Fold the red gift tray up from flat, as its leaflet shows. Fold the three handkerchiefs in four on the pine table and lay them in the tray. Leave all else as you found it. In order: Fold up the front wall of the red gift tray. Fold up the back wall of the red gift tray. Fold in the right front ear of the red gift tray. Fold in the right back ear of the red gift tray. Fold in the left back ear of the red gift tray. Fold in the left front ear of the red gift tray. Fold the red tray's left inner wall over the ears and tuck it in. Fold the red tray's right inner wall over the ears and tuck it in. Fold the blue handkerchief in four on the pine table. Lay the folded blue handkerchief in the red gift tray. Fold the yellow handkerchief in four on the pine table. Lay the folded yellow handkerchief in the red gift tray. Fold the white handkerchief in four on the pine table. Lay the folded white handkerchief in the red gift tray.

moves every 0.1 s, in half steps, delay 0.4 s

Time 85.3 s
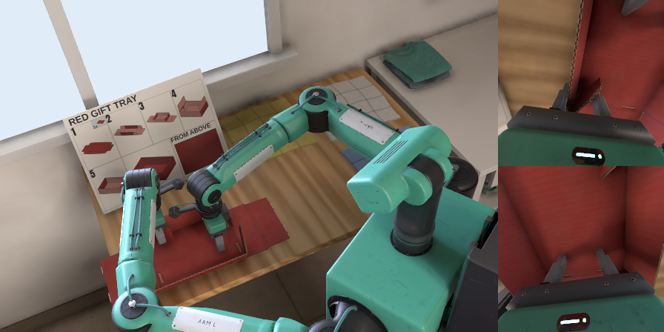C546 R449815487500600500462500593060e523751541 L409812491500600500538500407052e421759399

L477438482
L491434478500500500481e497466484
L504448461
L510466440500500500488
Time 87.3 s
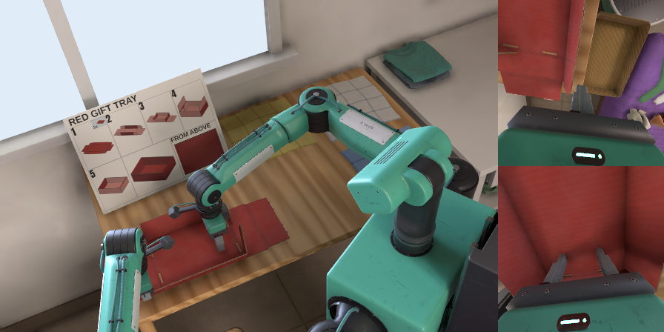C546 R449815487500600500462500593060e523751541 L411800433499600501538501407000e420754343

L503512501
hold
hold
L500498500
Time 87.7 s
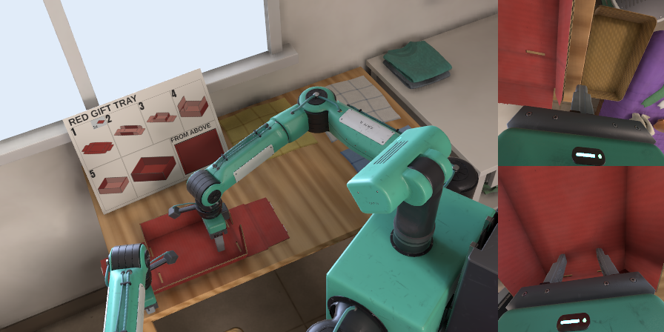C546 R449815487500600500462500593060e523751541 L411810431500600500538500407000e421758340

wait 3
L501500504
hold
hold
L502498499
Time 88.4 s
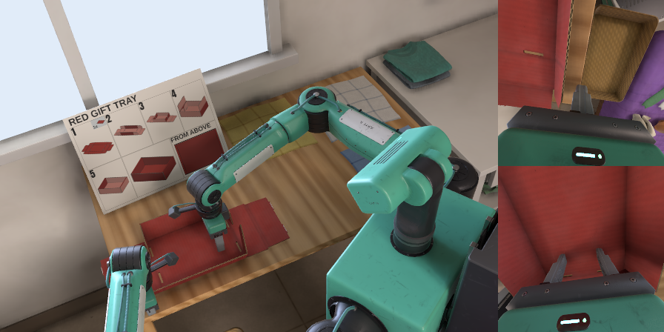C546 R449815487500600500462500593060e523751541 L411811431500600500538500407000e422759340

hold
L499498503500500500510
L494500506500500500506
L489502510500500500508
L482502514
L477502520498500501514
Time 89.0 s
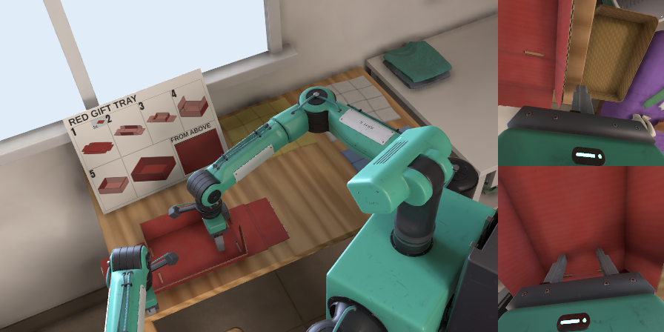C546 R449815487500600500462500593060e523751541 L411811432500600500538500407000e421759340

L472504524
L473504528500498500525
L484500528
L501498529500500500523
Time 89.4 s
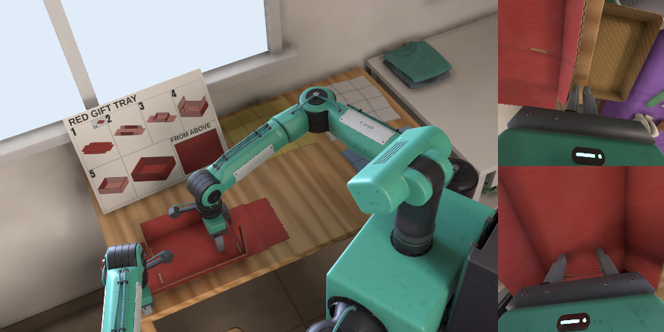C546 R449815487500600500462500593060e523751541 L407812434500600500538500407018e421759342

L517498534e493498532
L527500533500500500512e494498533
L533500531e495496529
R503516501 L534500529500500500510e496502527
